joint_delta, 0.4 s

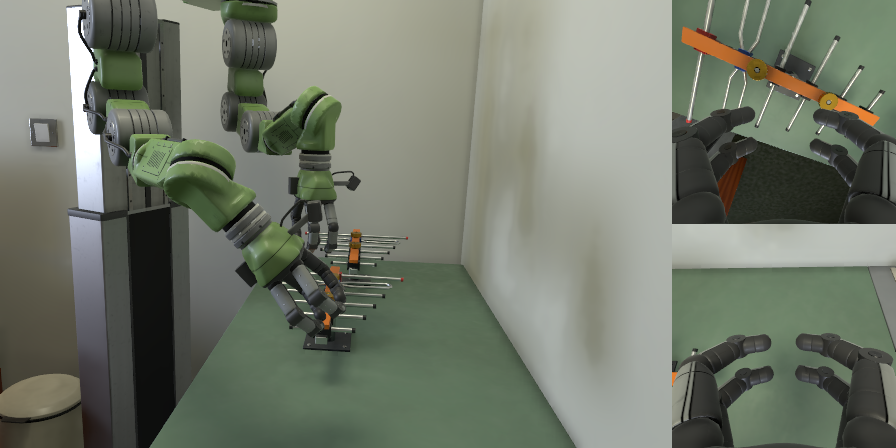R joints 30 -17 80 29 61 -80 50, 606 -335 177, 63 30 -71, 42 -91 0, 22, tips 19 -19 131, 18 19 131, -18 19 131, -18 -19 131. L joints -38 -16 80 42 49 -133 -137, 421 -64 188, 1 -1 -100, 72 -69 1, 56, tips 19 36 136, 18 -37 137, -18 -37 138, -18 37 137. Torso joints 807. Base. Camera 907 -942 444, -44 88 -20, 89 45 4

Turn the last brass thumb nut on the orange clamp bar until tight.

R500501499499499501500501t500499500i500500500m500500500r500500500 L501450543515521472519503t500501501i500498501m500498501r500502501 B500500500
